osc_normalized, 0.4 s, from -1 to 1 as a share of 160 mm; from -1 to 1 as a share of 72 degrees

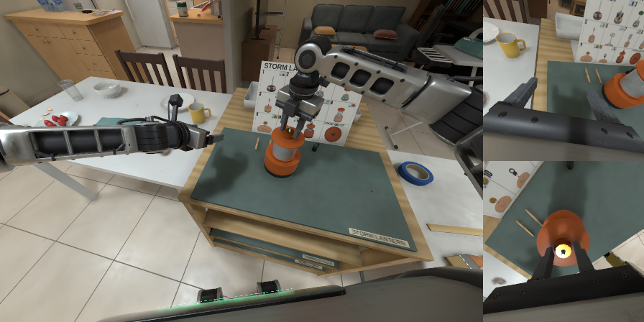R 490 -201 993, 0 0 -100, -76 -65 0, 38. L 537 63 969, 69 -45 -57, -54 -84 0, 97. Base. Head -6 51. Camera 116 -8 1326, 63 -7 -78, -11 -99 0

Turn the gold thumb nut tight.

[0.000, 0.000, 0.000, -0.001, 0.002, 0.648, 0.30, 0.000, 0.000, 0.000, 0.000, 0.000, 0.000, -0.76, 0.000, 0.000, 0.000, 0.000, 0.000]
